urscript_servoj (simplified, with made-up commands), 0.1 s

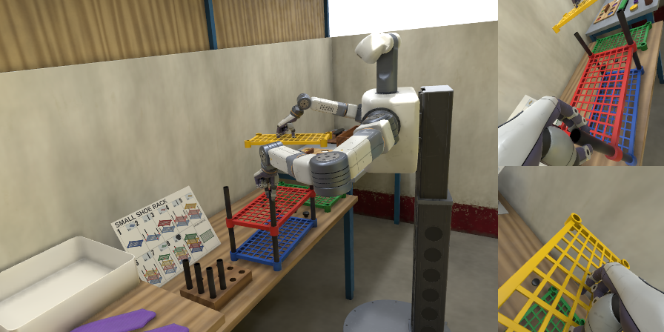R joints 32 71 -18 102 66 -72 17, 550 -450 352, 0 1 -100, 100 2 0, 34, tips 15 11 124, 15 75 125, 6 45 63, -10 43 56, -22 42 51. L joints 75 74 -81 125 88 -49 -9, 446 210 312, 1 -2 -100, -54 84 -3, 14, tips 15 -32 124, 24 -60 125, 6 -60 125, -10 -43 56, -22 -41 51. Torso joints 707. Base. Camera 50 1474 848, 33 -89 -30, -94 -32 -10
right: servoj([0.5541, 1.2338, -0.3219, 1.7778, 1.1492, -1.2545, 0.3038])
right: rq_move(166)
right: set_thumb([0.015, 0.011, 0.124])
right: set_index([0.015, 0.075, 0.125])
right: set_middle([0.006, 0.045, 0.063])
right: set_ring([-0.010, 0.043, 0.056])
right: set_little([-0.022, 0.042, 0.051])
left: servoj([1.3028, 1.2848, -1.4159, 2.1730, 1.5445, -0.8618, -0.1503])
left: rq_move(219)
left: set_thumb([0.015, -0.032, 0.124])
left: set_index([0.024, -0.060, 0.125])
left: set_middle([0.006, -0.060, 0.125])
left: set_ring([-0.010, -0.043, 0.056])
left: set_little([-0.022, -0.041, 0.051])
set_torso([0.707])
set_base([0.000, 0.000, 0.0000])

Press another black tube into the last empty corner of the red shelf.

right: servoj([0.5577, 1.2328, -0.3228, 1.7788, 1.1485, -1.2588, 0.3047])
right: rq_move(206)
right: set_thumb([0.016, 0.028, 0.122])
right: set_index([0.017, 0.059, 0.123])
right: set_middle([0.006, 0.045, 0.062])
right: set_ring([-0.010, 0.044, 0.055])
right: set_little([-0.021, 0.041, 0.051])
left: servoj([1.2299, 1.3123, -1.4368, 2.1651, 1.5341, -0.7302, -0.2124])
left: rq_move(255)
left: set_thumb([0.015, -0.031, 0.124])
left: set_index([0.024, -0.061, 0.125])
left: set_middle([0.006, -0.061, 0.125])
left: set_little([-0.021, -0.041, 0.051])
set_base([0.000, 0.000, 0.0001])
